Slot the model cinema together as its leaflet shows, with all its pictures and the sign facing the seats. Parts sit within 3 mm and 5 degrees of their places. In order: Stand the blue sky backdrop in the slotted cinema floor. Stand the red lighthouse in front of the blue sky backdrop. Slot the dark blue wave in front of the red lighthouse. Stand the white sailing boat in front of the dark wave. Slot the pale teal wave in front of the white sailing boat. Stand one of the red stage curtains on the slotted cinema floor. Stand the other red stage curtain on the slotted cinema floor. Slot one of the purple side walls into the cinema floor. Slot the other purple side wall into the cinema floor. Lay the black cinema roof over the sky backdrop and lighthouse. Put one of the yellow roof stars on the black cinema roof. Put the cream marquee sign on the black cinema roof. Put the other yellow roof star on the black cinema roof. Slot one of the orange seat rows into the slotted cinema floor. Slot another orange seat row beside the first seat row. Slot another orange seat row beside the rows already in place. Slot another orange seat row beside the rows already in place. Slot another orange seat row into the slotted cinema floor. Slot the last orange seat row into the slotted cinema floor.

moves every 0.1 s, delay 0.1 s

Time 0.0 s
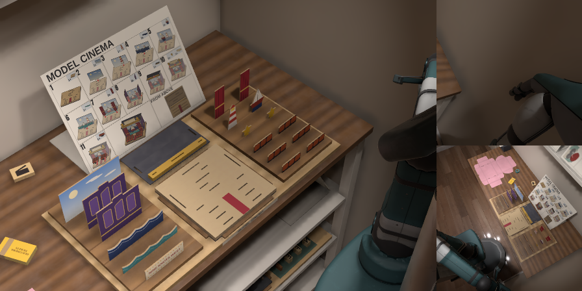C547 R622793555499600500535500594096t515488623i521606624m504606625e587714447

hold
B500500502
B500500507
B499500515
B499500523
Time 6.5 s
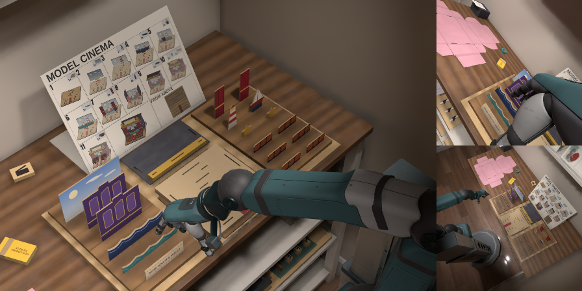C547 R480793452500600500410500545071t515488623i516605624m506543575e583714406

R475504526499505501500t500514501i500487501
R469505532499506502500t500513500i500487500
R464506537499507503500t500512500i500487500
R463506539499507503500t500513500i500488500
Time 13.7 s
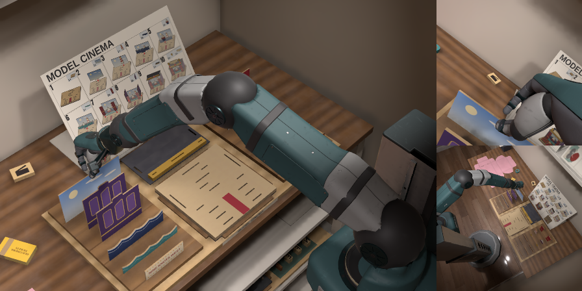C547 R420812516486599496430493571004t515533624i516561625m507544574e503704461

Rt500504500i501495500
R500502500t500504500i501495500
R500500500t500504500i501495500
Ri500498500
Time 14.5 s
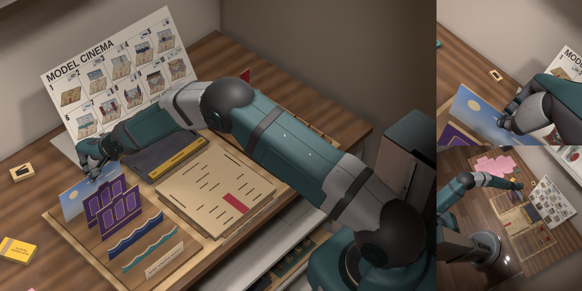C547 R420816516486599496430493571000t515537625i517551625m507544573e502707462

R500483500t501510497i501497498m500500497
R501479499m500500497
R503479498t501509497m500500497
R508483496499500499500m500500497
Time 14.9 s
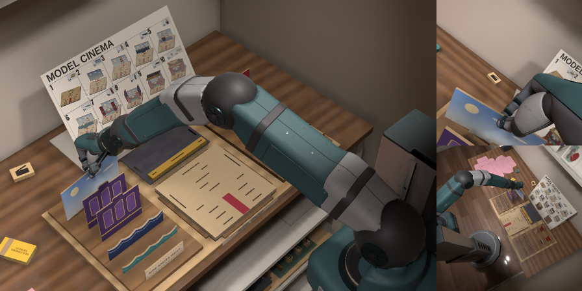C547 R420810516486599496430493571000t515537624i517550625m507544569e504703461

R511486495499501499500m500500497
R509492496
Ri500497498m500500497
hold
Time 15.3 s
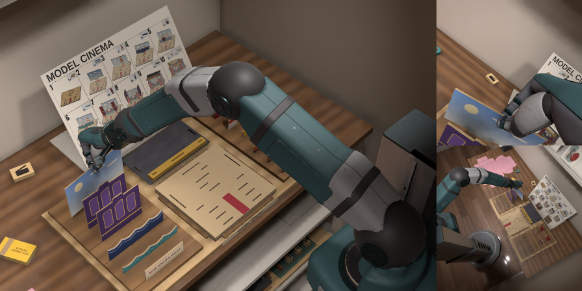C547 R423805514486599495430494571000t515537624i517550625m507544566e506696459

hold
R500500499i501498498m500501498 B499500499
B492500499
B478500500
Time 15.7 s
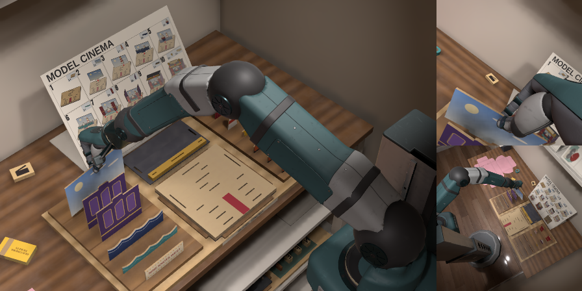C547 R424805514487599495430494572000t515537624i517550625m507544563e507696460

B462500500
B450500500
B443500500
R499500499 B442500500
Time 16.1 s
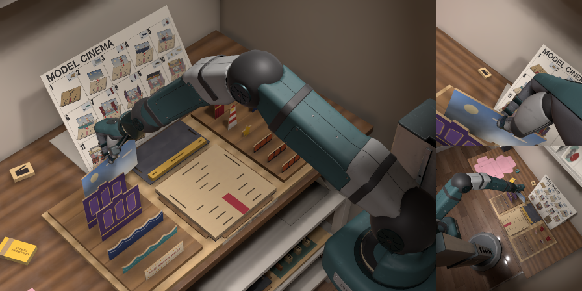C547 R434805523487599495430494572000t515537624i517550625m507545562e516696469

B446500500
B455500500
Rt502510497 B467500500
B484500500
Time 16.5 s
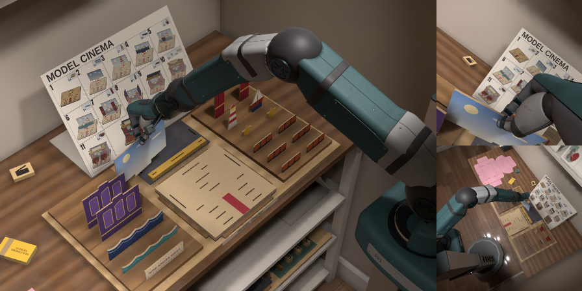C547 R450805538487599495430494572000t515537624i517550625m507545562e532696483

hold
hold
hold
hold
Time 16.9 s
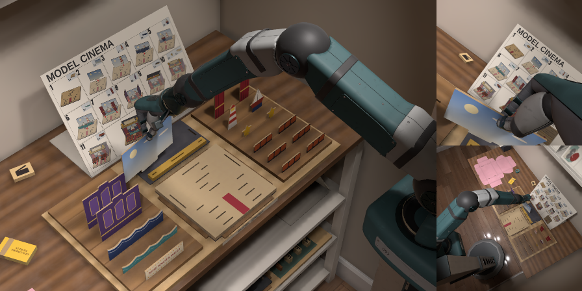C547 R453805540487599495430494571000t516537624i517550625m507545562e535696486

hold
hold
hold
hold
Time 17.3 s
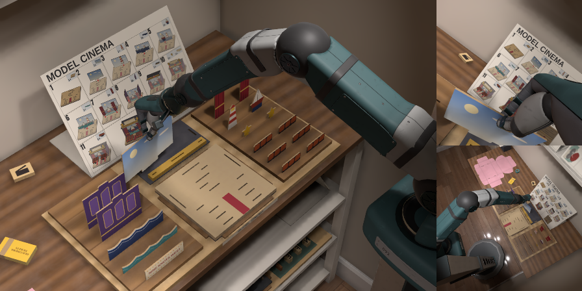C547 R453805541487599495430494572000t516537624i517550625m507545562e535696486

R508500501500501500500
R517501502500502500500
R530502503500504500500
R539503505499505499500t503510497i500498499
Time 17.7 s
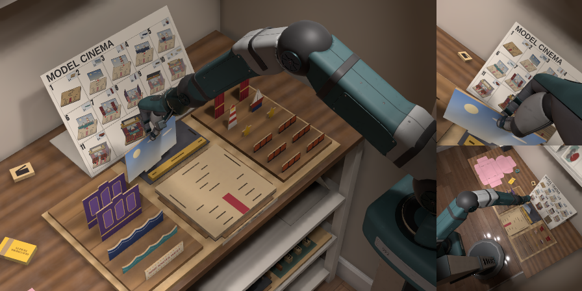C547 R456805541487599495431494572000t516537624i517550625m507545562e537695486

R544504506499506499500
R542504506500505499500
R534504504500504499500
R523504503499503499500
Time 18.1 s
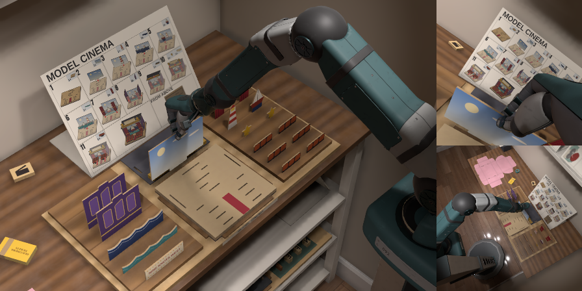C547 R475807543487599496437495578000t516537624i517550625m507545562e544688489

R511507503
R504510502500501500500
R501509501
R500505500
